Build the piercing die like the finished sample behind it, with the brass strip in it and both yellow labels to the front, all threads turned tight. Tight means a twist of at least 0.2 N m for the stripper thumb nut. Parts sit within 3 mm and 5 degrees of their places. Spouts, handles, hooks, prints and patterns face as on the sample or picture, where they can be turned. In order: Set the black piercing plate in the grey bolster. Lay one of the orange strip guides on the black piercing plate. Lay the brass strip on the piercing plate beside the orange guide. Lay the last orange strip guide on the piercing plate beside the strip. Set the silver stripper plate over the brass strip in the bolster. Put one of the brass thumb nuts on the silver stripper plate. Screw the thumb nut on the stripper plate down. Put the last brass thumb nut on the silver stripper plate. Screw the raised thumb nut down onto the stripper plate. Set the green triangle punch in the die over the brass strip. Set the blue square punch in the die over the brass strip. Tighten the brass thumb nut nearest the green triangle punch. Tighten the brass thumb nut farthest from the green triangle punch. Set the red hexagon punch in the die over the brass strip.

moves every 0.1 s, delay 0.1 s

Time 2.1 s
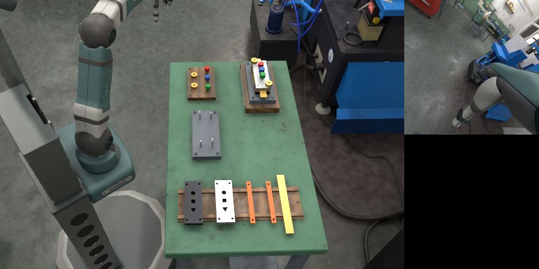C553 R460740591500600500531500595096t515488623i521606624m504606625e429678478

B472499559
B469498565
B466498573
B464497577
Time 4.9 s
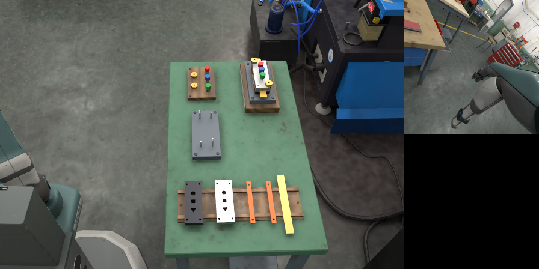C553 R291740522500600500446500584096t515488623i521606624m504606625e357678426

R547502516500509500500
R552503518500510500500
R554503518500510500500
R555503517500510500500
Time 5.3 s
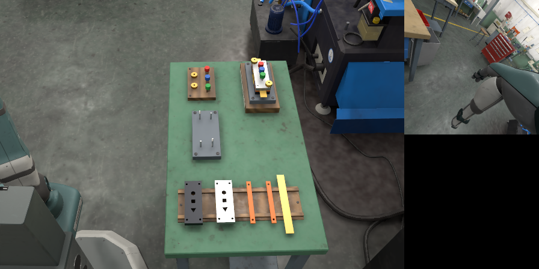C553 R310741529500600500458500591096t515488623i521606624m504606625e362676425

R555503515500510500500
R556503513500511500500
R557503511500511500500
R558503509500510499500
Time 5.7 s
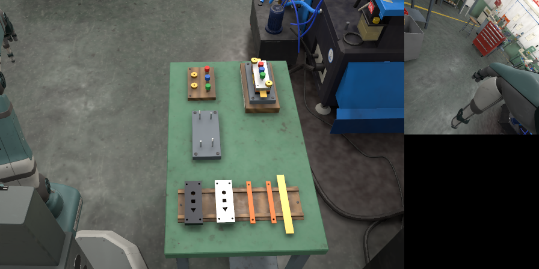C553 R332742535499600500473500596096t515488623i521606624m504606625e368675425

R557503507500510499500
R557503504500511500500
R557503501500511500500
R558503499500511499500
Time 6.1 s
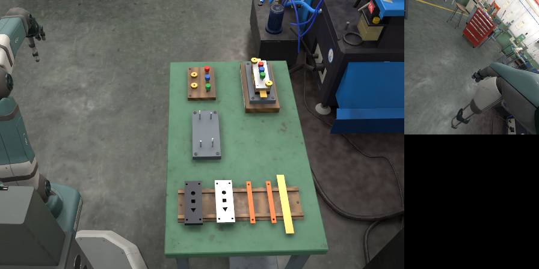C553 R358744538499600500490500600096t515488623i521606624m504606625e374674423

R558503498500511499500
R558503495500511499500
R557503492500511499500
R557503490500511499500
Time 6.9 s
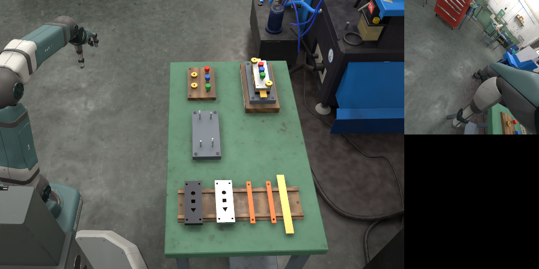C553 R401746531499600500520500598096t515488623i521606624m504606625e382672418

R554503479500511500500
R552504476500511500500
R552503474500511500500
R551503472500511500500
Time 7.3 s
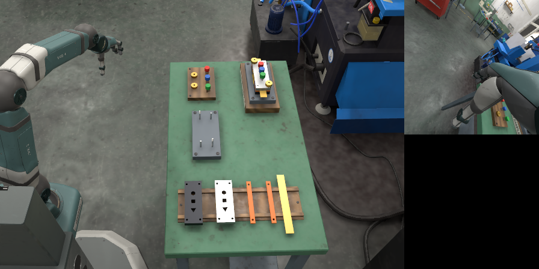C553 R422748523500600500536500593096t515488623i521606624m504606625e385672415

R549503470500511500500
R548504468499512500500
R547503466499512500500
R546503464500512499500
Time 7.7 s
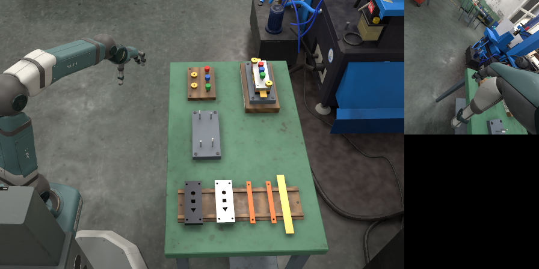C553 R442749511499600500551500586096t515488623i521606624m504606625e387671411

R544503461500512499500
R541503459500512499500
R540504458499512500500
R538503456499512500500
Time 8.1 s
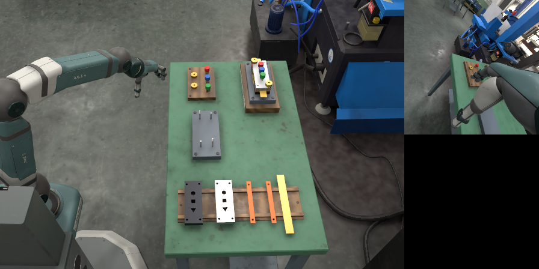C553 R459751495500600501565500576096t515488623i521606624m504606625e388670407

R536504455499512500500
R534504453500512499500
R532503452500512499500
R530503450499512500500
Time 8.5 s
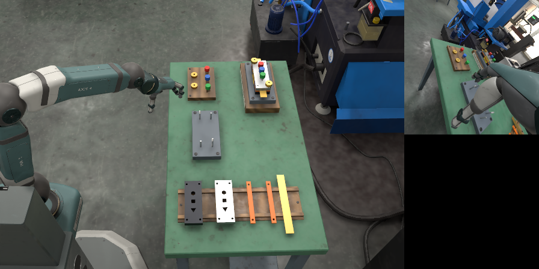C553 R474752475500600501579500561096t515488623i521606624m504606625e388670403

R527503449499512500500
R525504447500513500500
R522504446500513499500
R520504445499513499500
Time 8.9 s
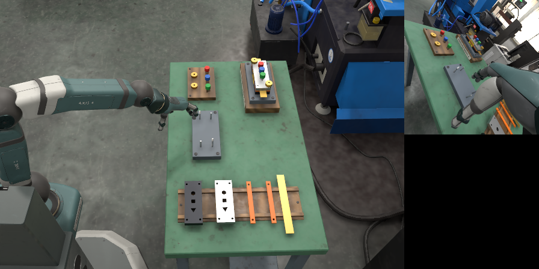C553 R483754457500600501588500547096t515488623i521606624m504606625e388670400

R517504444499513500500
R514504443499513500500
R512503443499513500500
R509503443499513500500
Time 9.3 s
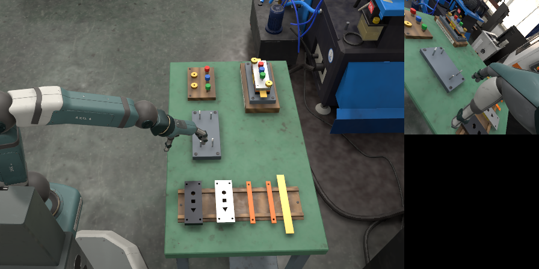C553 R490755435500600501595500530096t515488623i521606624m504606625e386669397

R507504442499513500500
R505504443499513499500
R504503447499512500500
R503502458499510500500
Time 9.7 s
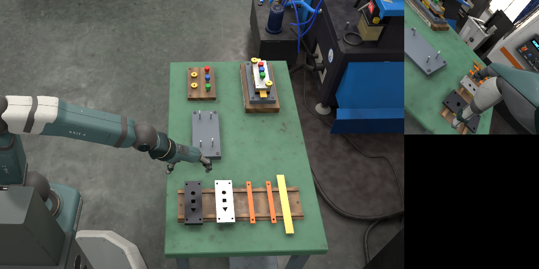C553 R493757410500600500600500510096t515488623i521606624m504606625e384669395

R502502470499507500500
R501501483
hold
hold
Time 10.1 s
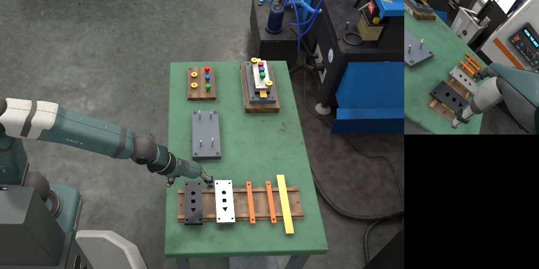C553 R493758402500600500600500504096t515488623i521606624m504606625e384669394

hold
R500500499
hold
Ri501500500m501500500
Ri502500500m502500500
Ri502500500
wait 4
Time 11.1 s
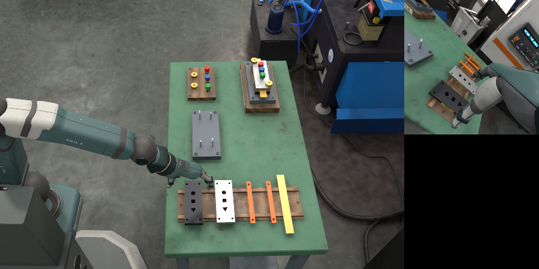C553 R493758402500600500600500504096t515488623i523605624m506606625e384669394

R502509500t500505501i500493501m500494500
R504519499t500511501i500485501m500488500
R506527498t500514501i501486501m500488500
R506528498t500511500i501496500m500489500
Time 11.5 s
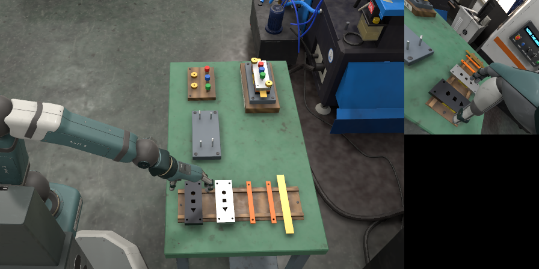C553 R494763402500600500600500504085t515496624i523594626m506598625e387669394

R505524498t500505500i500497500m500495500
R504517499t500503500i500499500m500499500
R502509499t500510500i499493500m500496500
Rt500503500i500499500m500498500
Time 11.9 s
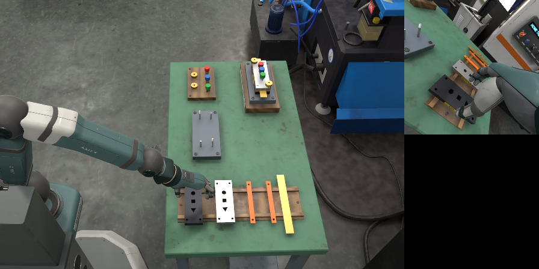C553 R496772401500600499600500504071t515504624i524590626m506591625e394670394

Rt500498500
hold
hold
hold
R500509500
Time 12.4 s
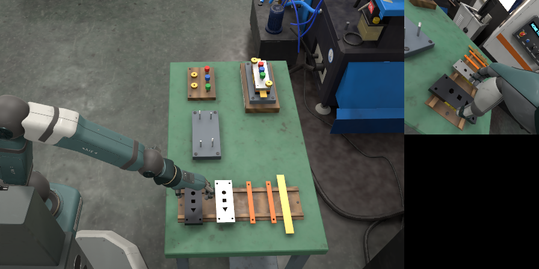C553 R496772401500600499600500504069t515505625i524589626m506589625e394670394

R500517500
R500521500
R500519500
R499517500
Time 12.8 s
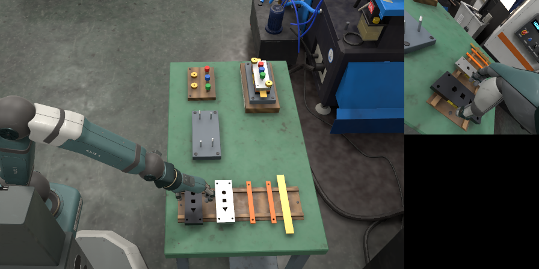C553 R496778401500600499600500504069t515505625i524589626m506589625e399671395

R499514500
R500508500
hold
hold
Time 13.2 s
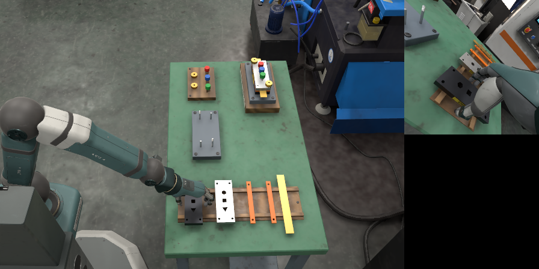C553 R496783401500600499600500504069t515505625i524589626m506589625e402672395

R500500500t500504500i500496500m501495500
hold
Rt500504500i500496500m500495500
Rt500504500i500496500m500495500
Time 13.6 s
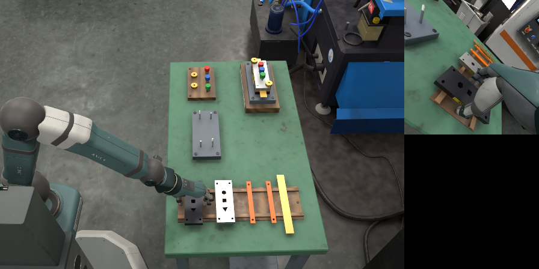C553 R496783401500600499600500504062t515508625i524585626m507584625e402672395

Rt500504500i500496500m500495500
Rt500504500i500496500m500495500
Rt500504500i500495500m500500499
Rt500504500i500495500m500501500
Rt500505500i500498500m500496500
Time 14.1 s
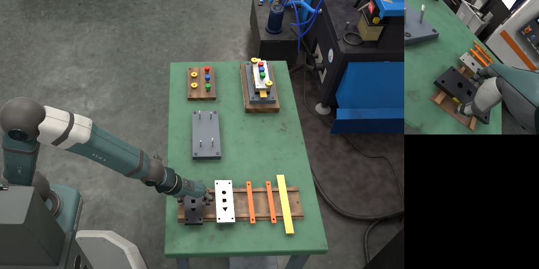C553 R496783401500600499600500504054t515512625i524581626m507581625e402672395

Rt501515498i499493499m500490498
Rt502526495i499487498m499486497
Rt502528494i499485498m499485496
Rt502529493i499484497m499484496
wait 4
R500488500
R503475500
R513464500500500499500
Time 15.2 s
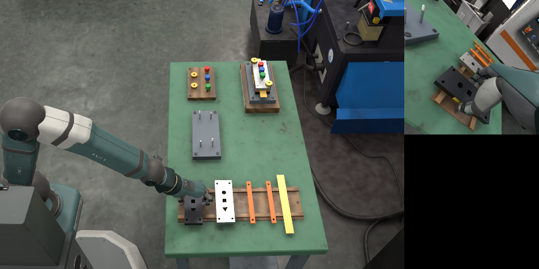C553 R496783401499600499600501504050t515514624i524579625m506579625e401672395

R521459500
R521466500
R516476500
R508488500
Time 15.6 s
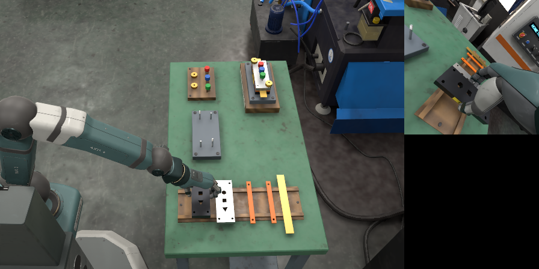C553 R503769401500600499600500504050t516514624i524579625m506579625e398671395

hold
hold
hold
B503500500
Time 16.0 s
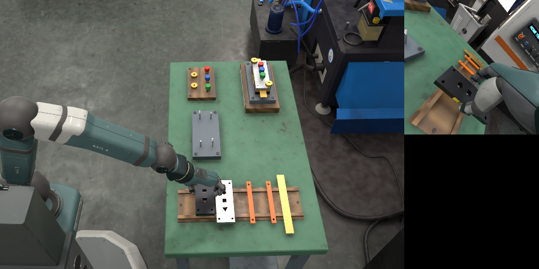C553 R505767401500600499600500504050t516514624i524579625m506579625e399672395

B511500500
B523500500
B536500500
B547500500
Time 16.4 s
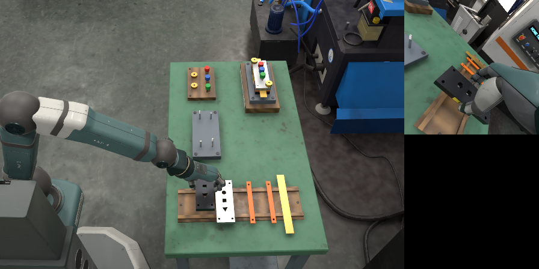C553 R505767407500600499600500504050t515514624i524579625m506579625e399671399

B555500500
B561500500
B565500499
R499497500 B568500499
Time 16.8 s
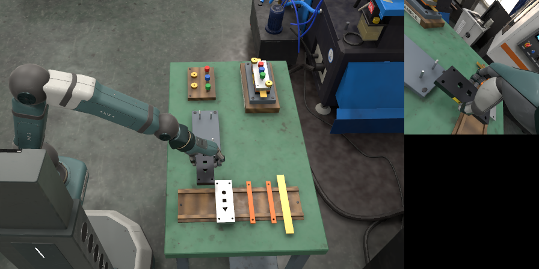C553 R506767431500600499600500504050t516514624i524579625m506579625e400671421

B567500499
B563500500
B557500500
B549500500
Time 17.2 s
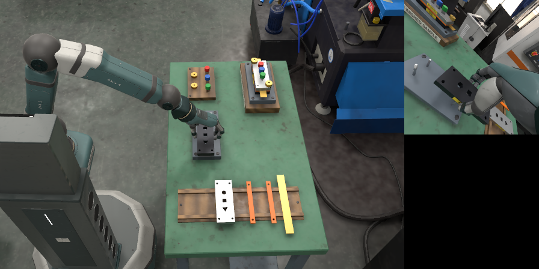C553 R506767458500600499600500503050t516514624i524579625m506579625e400671449

B539500499
B527500499
Rt501530493m500484496 B515500500
hold
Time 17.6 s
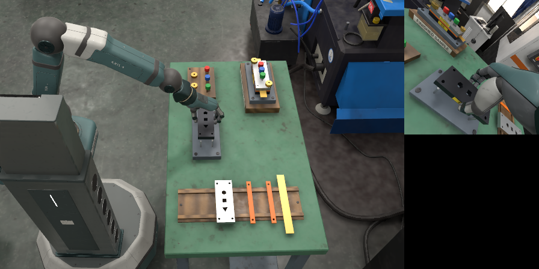C553 R507767473500600499600500503050t516514624i524579625m506579625e400671466

hold
hold
hold
hold
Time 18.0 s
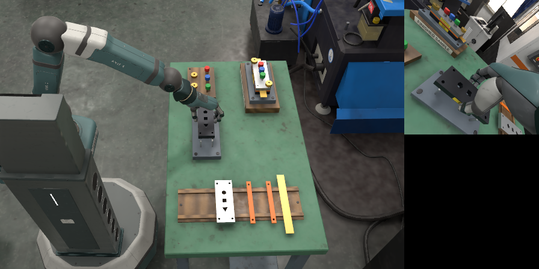C553 R507767473500600499600500503050t515514624i524579625m507579625e400671467

hold
R500499497
R501502494499500500500
R501501494
hold
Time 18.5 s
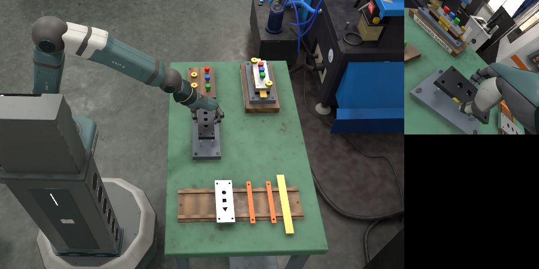C553 R507768472500600499600500503050t515514624i524579625m507579625e401672467

R499496500
hold
hold
hold
R500498500
